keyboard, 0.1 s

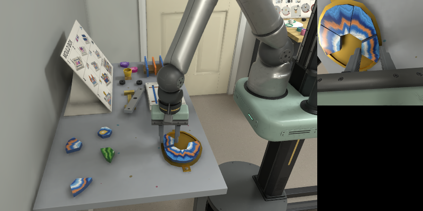R 33 581 650, 0 100 0, -100 0 0, 37. Camera 612, 0 57 82, 100 0 0

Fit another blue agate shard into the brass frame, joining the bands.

> f2 x4
